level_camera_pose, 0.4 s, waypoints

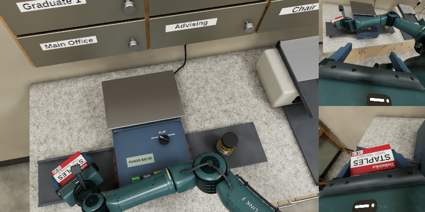R -265 875 221, -55 54 64, 75 -1 66, 100. L -68 607 -150, 21 60 77, 97 -8 -21, 110. Camera 999, 1 90 44, 100 -1 0
R434719305445554564575499566100 L483652213521560577597492479110

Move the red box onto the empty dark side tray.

R434725305445554563575499566090
